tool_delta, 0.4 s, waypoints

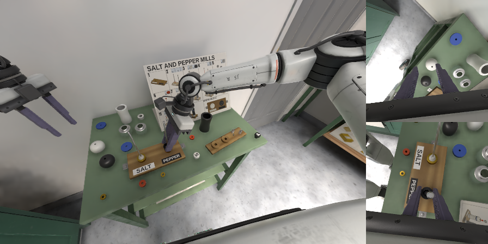R -64 418 273, -34 92 -19, -41 3 91, 30. L -423 326 287, 16 98 -6, 33 0 94, 48. Base. Camera 468, 0 72 69, 100 0 0

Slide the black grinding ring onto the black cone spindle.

R499500501500500500525 L500500500
